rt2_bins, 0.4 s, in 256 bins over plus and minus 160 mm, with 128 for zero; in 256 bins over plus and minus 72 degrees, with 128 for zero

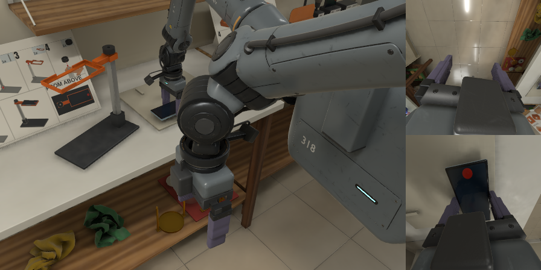R 61 -734 36, 0 0 -100, -22 98 0, 71. L 315 -58 304, 0 0 -100, 0 -100 0, 94. Base. Camera 511 275 771, -39 -68 -62, -88 47 5

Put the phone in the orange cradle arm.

0 132 127 189 128 128 116 88 128 128 128 128 128 128 0 128 128 128
